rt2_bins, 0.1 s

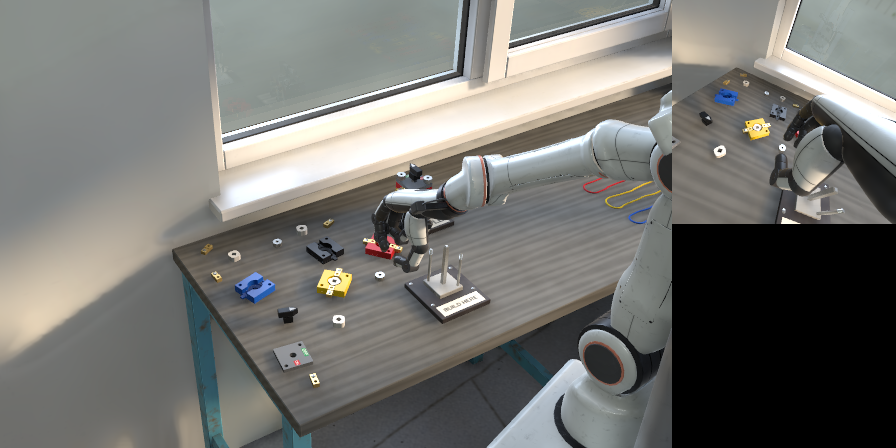R 545 -21 100, 13 22 -97, 94 -32 5, 15, tips 24 41 155, 24 93 157, 9 62 105, -14 57 93, -31 55 84. Base. Camera -245 1021 1128, 54 -60 -59, -74 -67 0

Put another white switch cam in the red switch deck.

0 127 131 126 128 128 123 227 128 128 128 128 128 128 128 128 128 128 128 128 128 128 128 128 128 128
